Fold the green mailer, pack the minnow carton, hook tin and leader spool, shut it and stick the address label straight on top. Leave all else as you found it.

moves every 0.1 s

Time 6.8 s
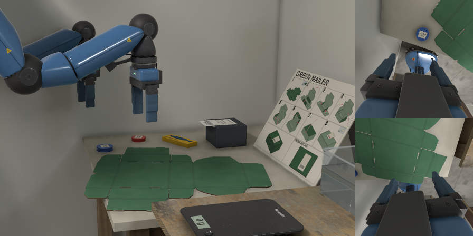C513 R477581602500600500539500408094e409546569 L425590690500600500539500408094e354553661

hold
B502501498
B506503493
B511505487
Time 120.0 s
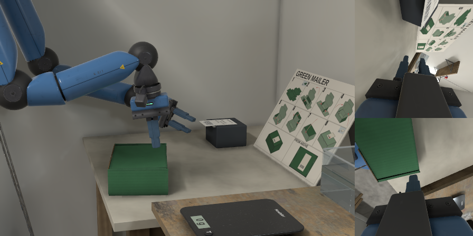C513 R486597588513599501599487502000e401556571 L512607684587532462535406500030e393554682

R500499500 L507506566502471491500
L505507562503473494500
L503505538502483497500
L501503513501493500500
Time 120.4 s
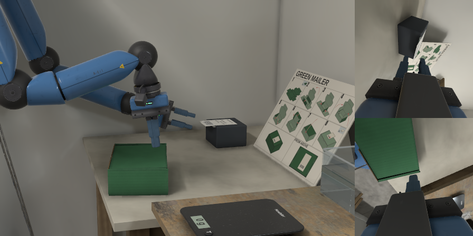C513 R485596589514599501599486502000e401556571 L514609705596525491526404507030e394554684

hold
hold
hold
hold
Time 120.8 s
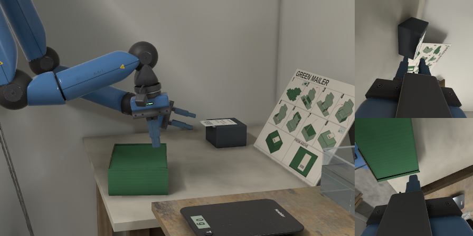C513 R486596588514599501599486502000e401556571 L515609705596526492527404507030e394554684

R498499501
R498499501
hold
hold
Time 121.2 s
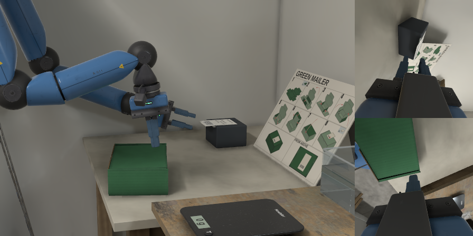C513 R485596589514599501599486502000e401556571 L515609705596526492527404507030e394554684

L511499500
L522499501
L522500501
L516501499
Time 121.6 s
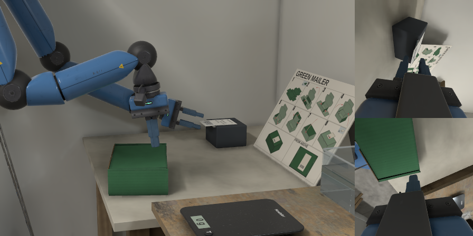C513 R485596589514599501599486502000e401556571 L522609705596526492526404507030e402550686

L509500499
hold
hold
L498500500500499500470
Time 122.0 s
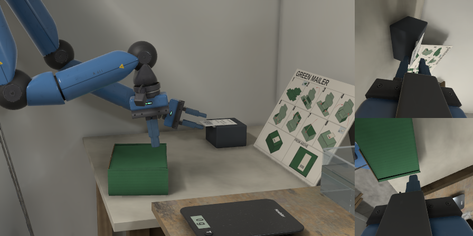C513 R485596589514599501599486502000e401556571 L524609705596526492526404507030e405549687

hold
L500500500
hold
hold
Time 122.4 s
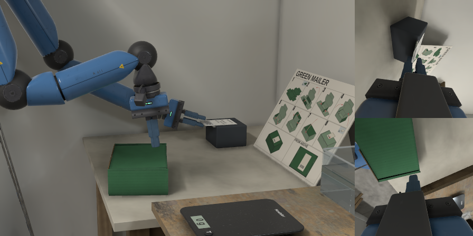C513 R485596589514599501599486502000e401556571 L524609705596526493527404507006e405549686

hold
hold
hold
hold
hold
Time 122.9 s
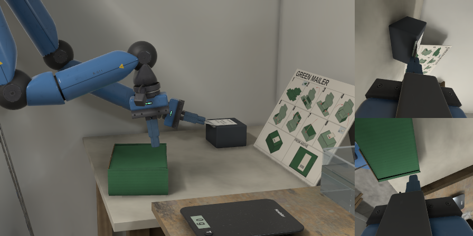C513 R485596589514599501599486502000e401556571 L524608705596525493526404507000e405549686

L497489499
L494476498
L491469498
L490469496
